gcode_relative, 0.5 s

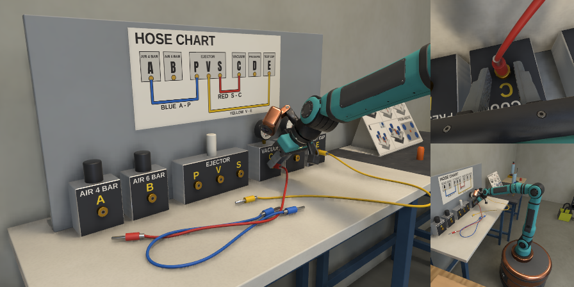R 734 -121 59, 68 1 -74, -2 100 0, 32. Camera 50 640 350, 77 -59 -22, -61 -79 -2

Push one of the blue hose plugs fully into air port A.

G91 G1 X-6.6 Y1.5 Z7.2 A0.0 B0.1 C-1.0 S31.6
